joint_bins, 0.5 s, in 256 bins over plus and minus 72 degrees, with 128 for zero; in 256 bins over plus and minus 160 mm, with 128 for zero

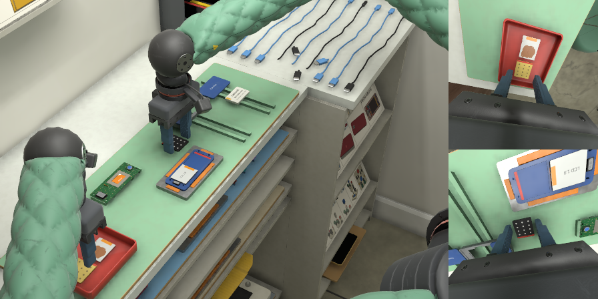R joints 102 17 -99 100 -80 82 -108, 710 120 21, 0 0 -100, -16 99 0, 48. L joints 126 79 -119 123 98 -92 -36, 594 464 60, 0 0 -100, -98 -21 0, 43. Torso joints 458. Camera -62 828 901, 51 -56 -66, -74 -67 0

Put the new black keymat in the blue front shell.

128 128 128 128 128 128 128 67 128 128 128 128 128 128 128 100 128
